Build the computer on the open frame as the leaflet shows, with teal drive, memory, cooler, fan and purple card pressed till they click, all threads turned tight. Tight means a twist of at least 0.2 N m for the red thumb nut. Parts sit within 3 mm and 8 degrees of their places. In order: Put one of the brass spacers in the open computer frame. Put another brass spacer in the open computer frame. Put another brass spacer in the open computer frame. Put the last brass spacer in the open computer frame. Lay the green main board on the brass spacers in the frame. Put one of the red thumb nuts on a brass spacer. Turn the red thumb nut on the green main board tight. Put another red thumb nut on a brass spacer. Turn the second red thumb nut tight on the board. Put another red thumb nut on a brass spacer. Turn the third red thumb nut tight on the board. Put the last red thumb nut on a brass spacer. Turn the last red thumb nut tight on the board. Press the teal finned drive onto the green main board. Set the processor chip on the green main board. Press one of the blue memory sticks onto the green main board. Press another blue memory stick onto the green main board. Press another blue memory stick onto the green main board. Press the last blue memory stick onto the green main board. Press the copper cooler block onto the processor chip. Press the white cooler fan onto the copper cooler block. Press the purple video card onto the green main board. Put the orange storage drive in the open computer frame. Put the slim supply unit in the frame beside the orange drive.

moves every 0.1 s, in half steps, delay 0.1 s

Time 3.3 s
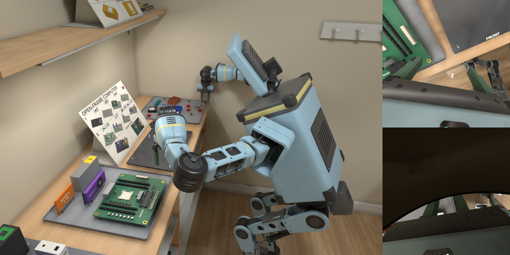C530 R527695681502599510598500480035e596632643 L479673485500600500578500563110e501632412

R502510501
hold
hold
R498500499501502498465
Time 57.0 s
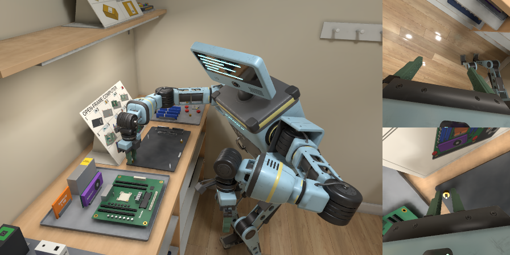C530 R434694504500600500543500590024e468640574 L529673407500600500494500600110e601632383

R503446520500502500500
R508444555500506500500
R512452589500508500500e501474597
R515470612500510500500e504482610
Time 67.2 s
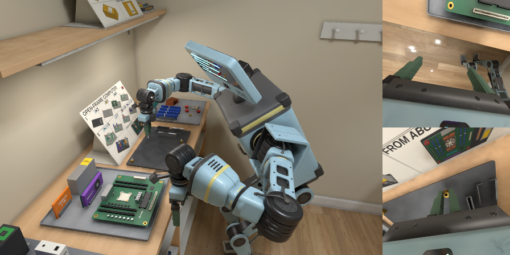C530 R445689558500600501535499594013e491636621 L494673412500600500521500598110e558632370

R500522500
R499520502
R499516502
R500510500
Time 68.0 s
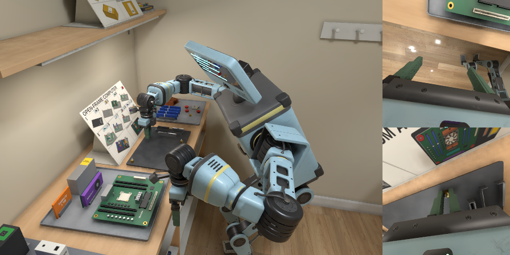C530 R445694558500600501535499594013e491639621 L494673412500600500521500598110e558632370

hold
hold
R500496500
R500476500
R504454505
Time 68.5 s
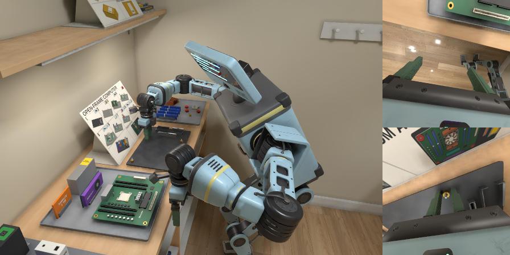C530 R445694558500600501535499594024e491638621 L494673412500600500521500598110e558632370

R524446530
R548450562
R565472587
R576490598
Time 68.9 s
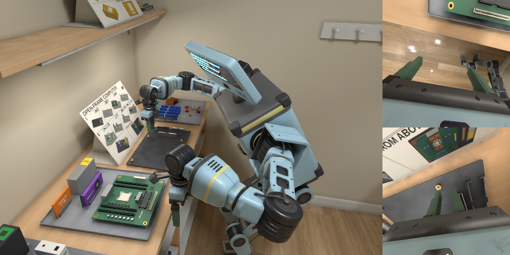C530 R452683567499600501535500593024e500635632 L494673412500600500521500598110e558632370

R580502603
R580504603501500498511
R580504603
R580504603
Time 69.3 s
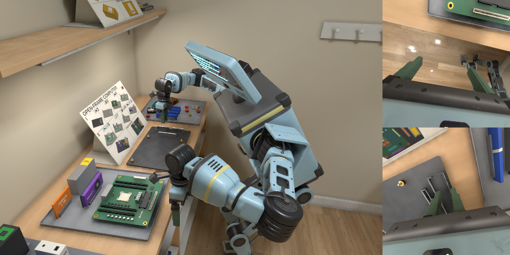C530 R467683586499600501535500593027e516636646 L494673412500600500521500598110e558632370

R580504603
R579504600
R578504602e634512532
R578506602e633518517
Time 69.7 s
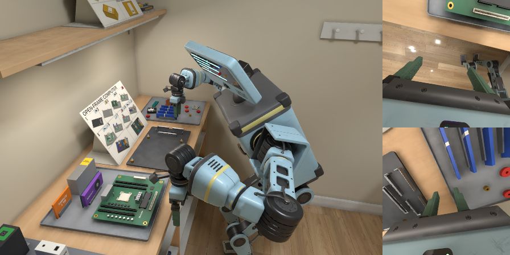C530 R484683608499600501535499594035e544638657 L494673412500600500521500598110e558632370

R571514590e622518507
R560524577e602514498
R537534548
R513534521
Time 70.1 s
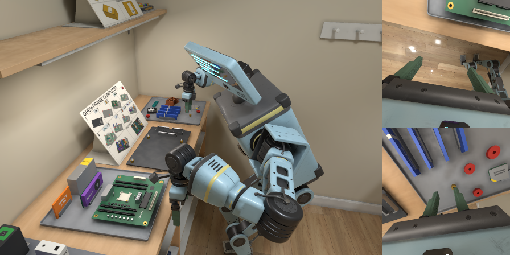C530 R501687629500600501536499593035e573642658 L494673412500600500521500598110e557632370

R502522505
hold
R500500500498500499500
hold
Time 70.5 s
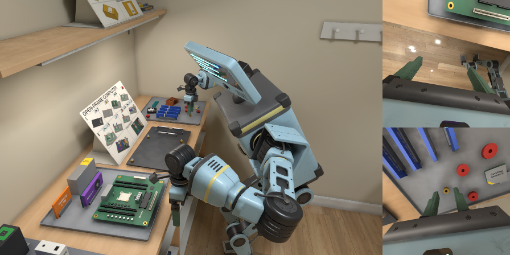C530 R502691631500600501535499594035e574642658 L494673412500600500521500598110e557633370

R500500500500500500500
R500502500
R498516499
R498528499
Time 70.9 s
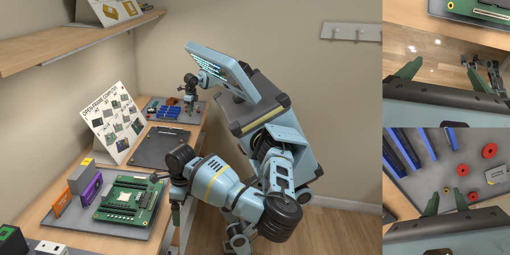C530 R502691631500600501535499594035e574642658 L494673412500600500521500598110e557633370

R500524500
R500512500
R500506500
hold
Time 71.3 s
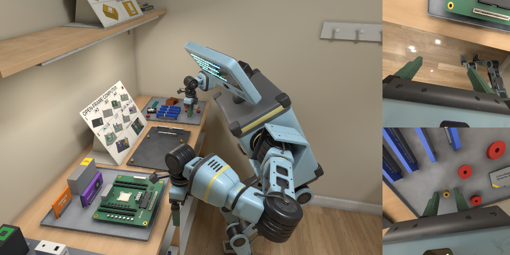C530 R501696631500600501535499594035e574642658 L494673412500600500521500598110e557633370

hold
R500500500500500500465
hold
hold
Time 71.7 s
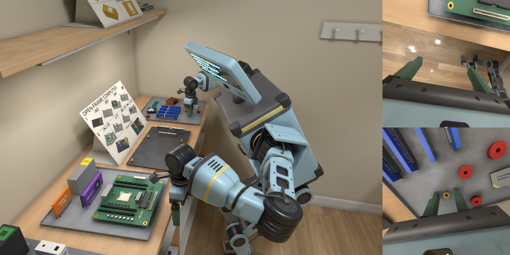C530 R501696631500600501535499594020e574642658 L494673412500600500521500598110e557633370

hold
hold
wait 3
R498476495
R494454483
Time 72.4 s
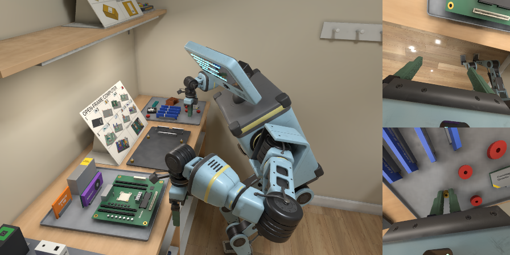C530 R501696630500600501535499594014e574641658 L494673412500600500521500598110e557633370

R479454447e448504507
R465466411
R456478388
R455488380
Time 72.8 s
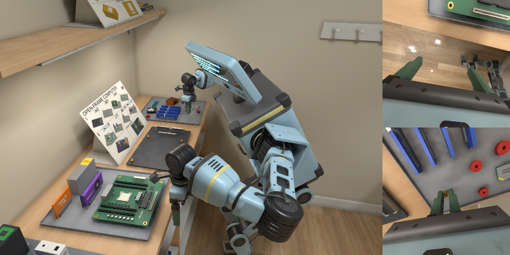C530 R497687620500600501535499593014e563641659 L494673412500600500521500598110e558632370

R456492379500500500500
R459494378
R462494375
R465494375e372480437
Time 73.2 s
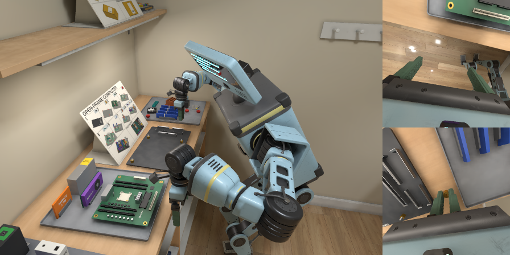C530 R487685594500600501535499594014e534638654 L494673412500600500521500598110e557632370

R468492374e378476424
R471492373e386480413
R478494373e395486402
R481490370e406486394
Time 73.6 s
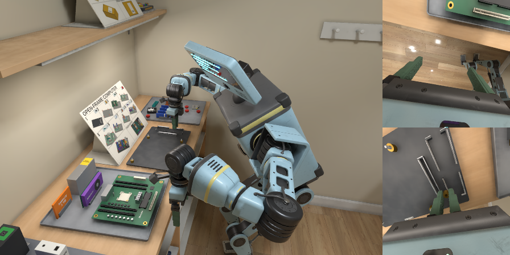C530 R480684567501600501536499593014e507634639 L494673412500600500521500598110e557633370

R489492370e418486389
R493494370e430488385
R499496371e441488377
R505494369e452488377
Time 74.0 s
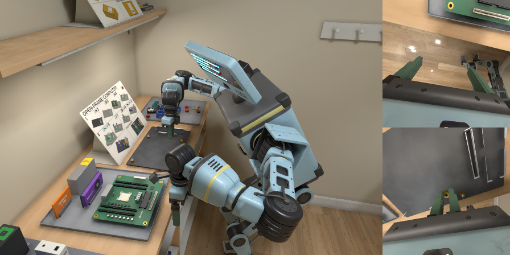C530 R477682535501600501536499593014e485630608 L494673412500600500521500598110e557632370

R508494369e463492374
R508496371e475490373
R507504382
R506514400
